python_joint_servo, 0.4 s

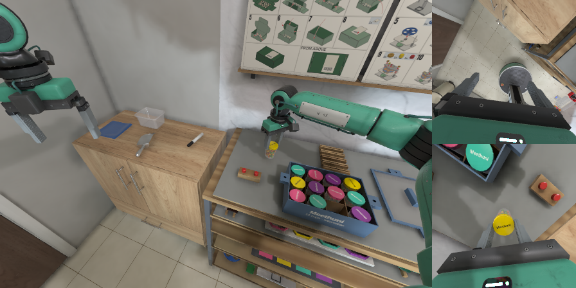R joints 90 48 -91 87 -91 89 22, 658 -321 108, 0 -1 -100, -28 96 -1, 46. L joints 129 55 -106 109 116 -99 53, 501 285 333, 0 0 -100, 0 -100 0, 110. Torso joints 616. Base. Camera 141 -11 567, 76 -10 -64, -14 -99 0
right.servo_j([1.571, 0.842, -1.588, 1.520, -1.585, 1.557, 0.391])
right.gripper.move(0.046)
left.servo_j([2.257, 0.957, -1.844, 1.906, 2.032, -1.724, 0.930])
left.gripper.move(0.110)
torso.move(0.616)
base.move(0.000, 0.000, 0.000)

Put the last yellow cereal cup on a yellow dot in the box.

right.servo_j([1.639, 1.022, -1.539, 1.760, -1.532, 1.646, 0.493])
right.gripper.move(0.042)
left.servo_j([2.249, 0.961, -1.849, 1.915, 2.023, -1.712, 0.932])
torso.move(0.623)
